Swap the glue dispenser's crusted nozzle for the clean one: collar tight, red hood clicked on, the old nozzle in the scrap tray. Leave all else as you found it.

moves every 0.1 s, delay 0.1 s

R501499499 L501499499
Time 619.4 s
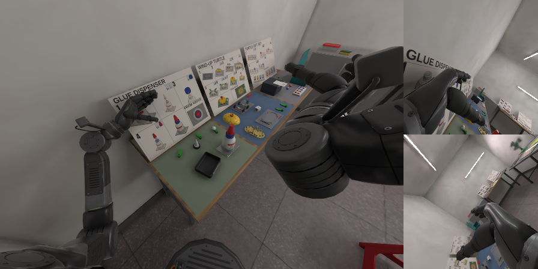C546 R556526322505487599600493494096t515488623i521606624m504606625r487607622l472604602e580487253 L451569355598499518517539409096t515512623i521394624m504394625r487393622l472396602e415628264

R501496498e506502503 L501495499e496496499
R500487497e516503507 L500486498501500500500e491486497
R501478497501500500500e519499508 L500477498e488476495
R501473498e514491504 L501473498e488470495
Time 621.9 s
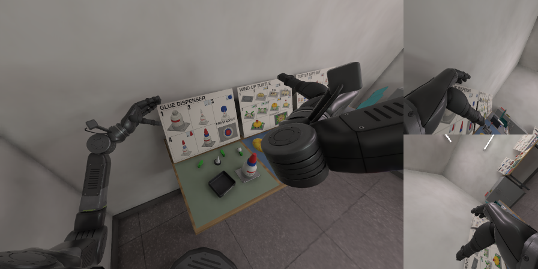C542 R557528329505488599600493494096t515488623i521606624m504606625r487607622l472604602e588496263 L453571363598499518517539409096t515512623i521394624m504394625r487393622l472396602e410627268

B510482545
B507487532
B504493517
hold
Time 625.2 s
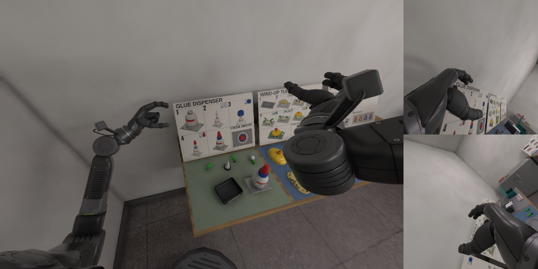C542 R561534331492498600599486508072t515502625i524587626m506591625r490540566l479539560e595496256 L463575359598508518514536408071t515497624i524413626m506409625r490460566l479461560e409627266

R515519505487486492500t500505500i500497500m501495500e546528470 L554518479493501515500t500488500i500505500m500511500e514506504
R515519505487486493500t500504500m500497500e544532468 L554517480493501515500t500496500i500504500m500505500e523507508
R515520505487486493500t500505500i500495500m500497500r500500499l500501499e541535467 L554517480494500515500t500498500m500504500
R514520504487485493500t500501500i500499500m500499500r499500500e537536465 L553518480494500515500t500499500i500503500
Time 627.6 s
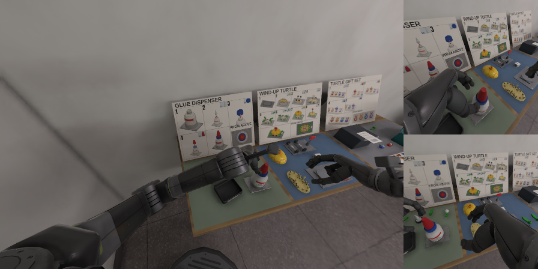C542 R593607315447582520534500594052t515513625i524580626m507580625r490540566l479539560e632555208 L548612328558581496493500400042t515482624i524425625m506425625r490460566l479461560e451615299

hold
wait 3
R498498500 L498498500
hold
R498498500
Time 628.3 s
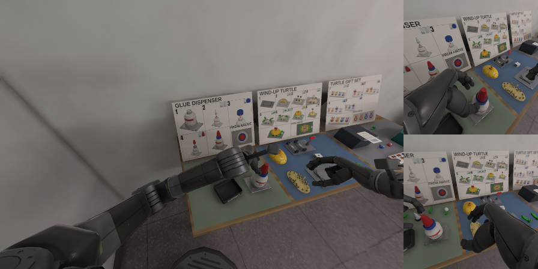C542 R593608315447583519534500594052t515513625i524580626m507580625r490540566l479539560e632555208 L548612328558581496493500400042t515482624i524425625m506425625r490460566l479461560e451615299

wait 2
L503502499t500499500
L508506498t500491499i500504499m500504499r500500499l500500499
L513510498t500497500i500502500m500502500r499500500l501500500
L515511498t500494499i500503499m500503499
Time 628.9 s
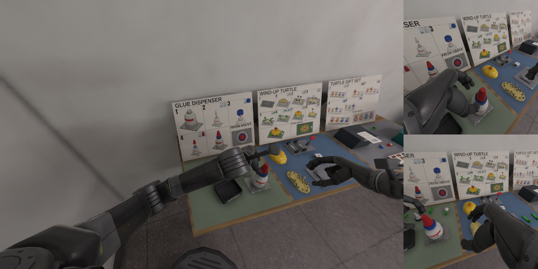C542 R593608315447583519534500594052t515513625i524580626m507580625r490540566l479539560e632555208 L550613328558581496493500400039t515480624i524425625m506426625r490460566l479461560e452616298

L514510498t501485497i499508499m500507498r500500497l500500498
L510508498t500499500i500500501m500501500r501500500l500501500
L505505499t500494499i500503500m500503500r500500499l500500499
Lt501508502i501497501m500496502r500500502l500500501
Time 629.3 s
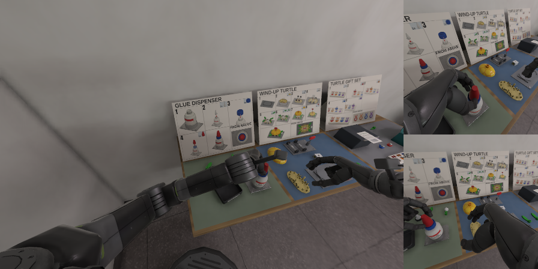C542 R593608315447583519534500594052t515513625i524580626m507580625r490540566l479539560e632555208 L555616327558581496493500400025t514471623i523431625m506432624r490460564l479461558e456616297

Lt501508501
Lt500505501i500502500m500498501r500500501
Lt499500500i500505500
Lt500499500i500506500
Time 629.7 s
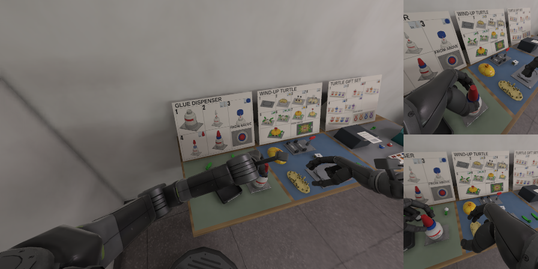C542 R593608315447583519534500594052t515513625i524580626m507580625r490540566l479539560e632555208 L556618327558581496493500400035t515479624i524429626m506428626r490460566l478461559e456617296

Lt500499500i500505500
Li500505500
Lt500497499i500502499m500502499
Lt501487497i499506498m500506498r500500498l501500499
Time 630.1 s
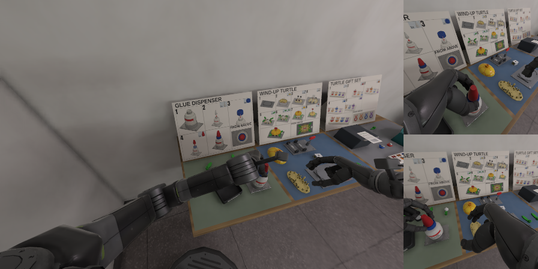C542 R593608315447583519534500594052t515513625i524580626m507580625r490540566l479539560e632555208 L556618327558581496493500400030t515477624i524435626m506429625r490460566l478461559e456617296

Lt502477493i498511496m500511496r500500497l501500497
Lt502476493i498513496m500511496r500500497
Lt502482495i498511497m500508498r500500497l501500497
Lr500500497
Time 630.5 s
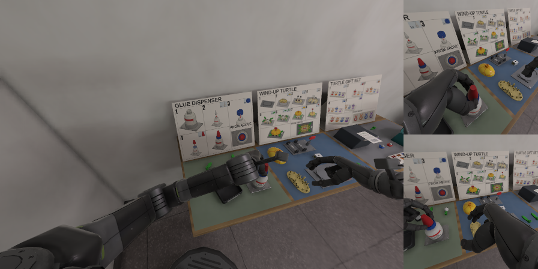C542 R593608315447583519534500594052t515513625i524580626m507580625r490540566l479539560e632555208 L556618327558581496493500400022t515472623i524436625m506432624r490460563l479461557e456617296

Lr500500497l501499498
Lm499508497r500500497l500500498
hold
Lr500499497l500500498
Lt502480494i498512496m500509497
L499497500t502476492i498514495m500511496l500499498
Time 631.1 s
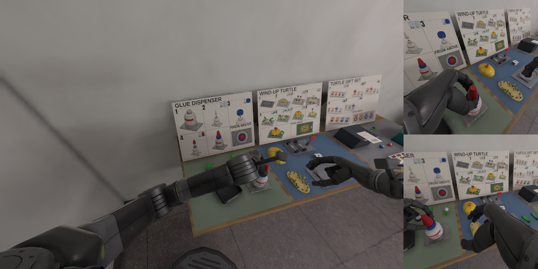C542 R593608315447583519534500594052t515513625i524580626m507580625r490540566l479539560e632555208 L556617327558581496493500400023t515472624i523436625m506432624r490460558l479460553e456617296

L499492500t503473490i498516494m500512495r499499499
L499484499l500499499
L499476500t503475492i498516495m499512496r500499499l500499499
L499474500t504479493i498515495m499509498r500499499e509488510
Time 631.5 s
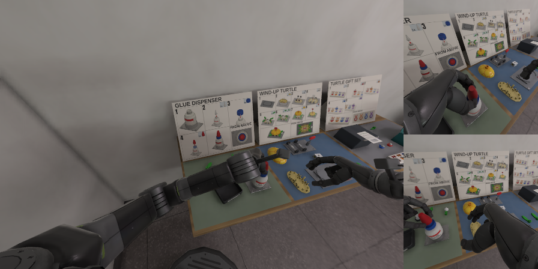C542 R593608315447583519534500594052t515513625i524580626m507580625r490540566l479539560e632555208 L556614327558581496493500400020t514471623i524437625m506434623r490459557l478459551e457616297

L499476500t504481494i498513496m500507498l500499499
L499484499m500507498r500499499l500499500
L499491500
L499497500
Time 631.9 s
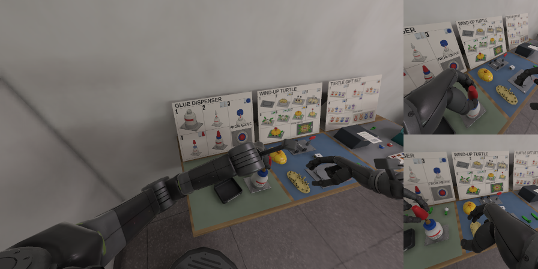C542 R593608315447583519534500594052t515513625i524580626m507580625r490540566l479539560e632555208 L556606327558581496493500400020t514471624i525437625m506435624r490457556l478458551e460612300

hold
hold
L493499500500499500500
R497499500500500499500 L485499501500498500500
R492498502498503497500 L471501502500495500500
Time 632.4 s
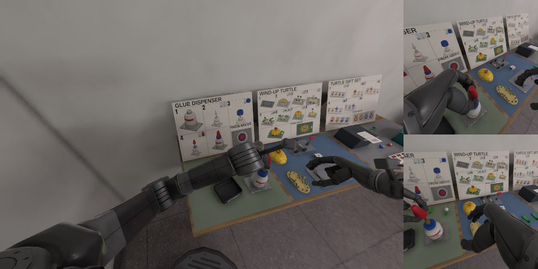C542 R593608315447583519534500594052t515513625i524580626m507580625r490540566l479539560e632555208 L554606327558581497494500400020t514471624i525437625m506434625r490457556l478458551e460612300

R485498504496506495500 L459504503500493500500
R476497507493510492500e502488528 L450511504500491500500e462513493
R470497509492513490500e501484541 L447518505500491500500t505478493i497515495m500509497e457514490
R467497511491515489500e498480553 L447523504500490500500t505475491i496516494m500510496e454514485
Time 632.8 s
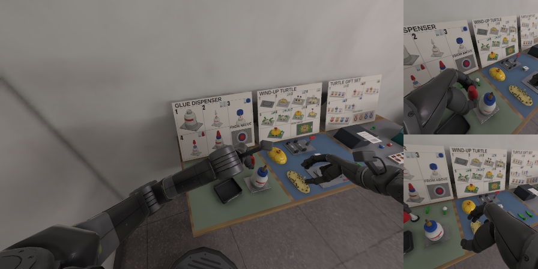C542 R587607316456588518543503590052t515513625i524580626m507580625r490540566l479539560e632552214 L539609329558581503504500400020t514471624i525437625m506434624r490457556l478458551e449616298

R467496512492516489500e492475563 L448525504499490500500t505472489i496518493m499511495
R467496511492516489500 L449526504499490500500t504479493i497514495m499507497
R467496510492515489500 L449527504500490500500t504481494m500506498
R467497510491515489500 L449527504500490500500
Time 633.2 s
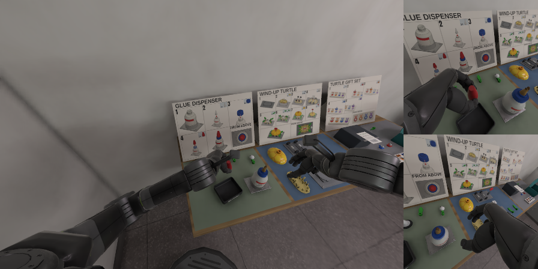C542 R576607321473595515561505579052t515513625i524580626m507580625r490540566l479539560e630544237 L519619331558581510517500402020t515471624i524437625m505435624r490457556l478458551e431621291

R468497511490515488500 L450527503500491500500t503480494e453502474
R468498511490515488500e454477567 L457529503500492500500e458499476
R469498511491515489500t500503500i500497500m500497500e450482560 L468532502500494501500
R473502509493516490500t500507499m500497499r500500499l500500499e454490550 L482532501500496501500
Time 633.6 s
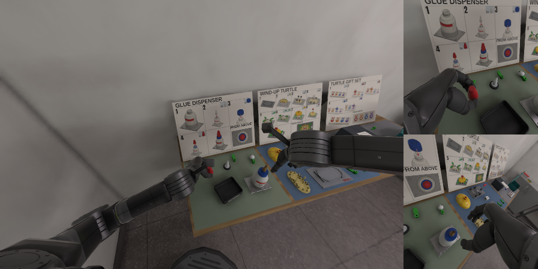C542 R564606324490599506577503564052t515513625i524580626m507580625r490540566l479539560e617534264 L501630332556581516529500404021t516472624i524437625m506435624r490457556l478458551e413622280

R479507507494516492500t500502500i500498500m500498500e458498541 L493530500
R487515503496518496500t500507499i500496499m500496499 L499523499
R494520502498519499500t500499501i500500499m500500501 L501514499t502485496i498510497m500504499
R498526499499520500500t500498500i500501500l500500501 L501507499t501495499i499503499m500501500
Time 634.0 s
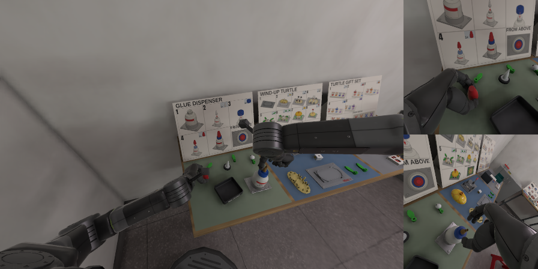C542 R557610327500600500590500544042t515519624i524576625m507576625r490540566l478539559e601533281 L498641332555581518531500405021t516472624i524437625m506435624r490457556l478458551e408623274

R500526499500520500500r500500501 Lt500501500i500499500m500499500
R500523499500518500500 Lm500498501
R501518500500517500500t500502500i500498500m500498499 Lt500501500i500498500m500497501
R500510500500530500500t500504500m500497499r500500499l501500499 Lt500501500i500497500m500496501
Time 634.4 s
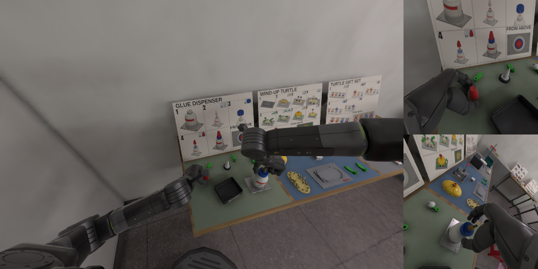C542 R557620327500600500598500520046t515516624i524578625m507577626r490540566l478539560e595540287 L498642333555581518531500405024t515475624i524436626m506435623r490457556l478458551e407623273

R500504500500546500500t500512499i499495500m500494499r500500498l501500498e479505513 Lt500504500i500493500m500492501r500501502l500501501
R500500500500556500500t500503500i500499500m500499500r500500499l501500500e477502513 Lt500506500i500492500m500488502
R500498500500558500500t500498500r500500501e480498510 Lt500505500m500487503r500501505l500501504
R500499500500558500500l500500501 Lt500502500m499486503l501503505
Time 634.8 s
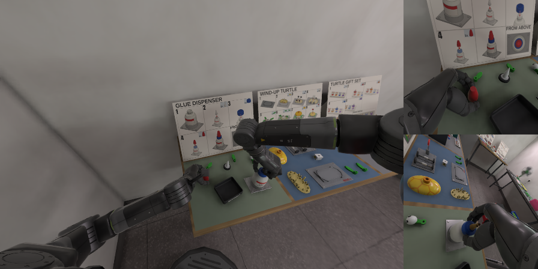C542 R557622327500600500591500459036t515523624i523574625m507574625r490540565l479539559e588543291 L498642332555581518531500405035t515479624i524428626m507431623r490458557l478459552e407623273

R500499500500558500500e497510503 Lm499487503r500501507l501502506
R501500500500558500500 Lm499489503
R501499500500558500500 L500501500m499489503r500501503l500499503
R501499500500558501500 L498496500r500500502l500500502
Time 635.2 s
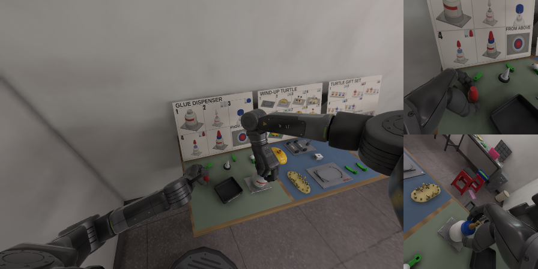C542 R557622327501600500534500406041t515519624i524575625m507575625r490540566l479539560e586546293 L498642332555581518531500405039t515480624i524426626m506426624r490459565l479461558e407623273

R500499500500558501500e524505487 L496490499m500490503
R501499499500558500500 L492479498m500494502
R501499499500558500500e535505478 L490471496m500505500
R500499498500558501500 L490473495m500510499
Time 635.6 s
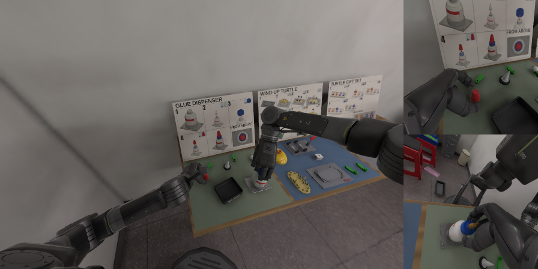C542 R557622327501600500457500410041t515519624i524575625m507575625r490540566l479539560e594549288 L496637332555581518531500405044t515480624i524426626m506416627r490460566l478461560e406622274

R500499498501559501500 L492480496m500509498
R500498498501559500500 L496489498
R500499499501559500500 L498495499
R500499499501559500500
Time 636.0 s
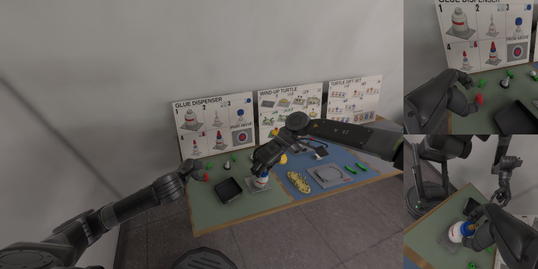C542 R557622327501600499405501468041t515519624i524575625m507575625r490540566l479539560e610549276 L493630331555582518531500405039t515480624i524426626m506426625r490459566l478461560e404620276

R500499498501554501500
R499498498501536501500
R498498498501516501500
Lm500501500
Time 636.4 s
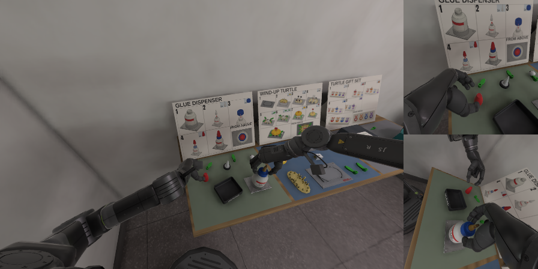C542 R557622327500600499404500529041t515519624i524575625m507575625r490540566l479539560e619544264 L493630331555582518531500405039t515480624i524426626m506426625r490459566l478461560e404620276

hold
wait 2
L500499499
R500500499
L500499499
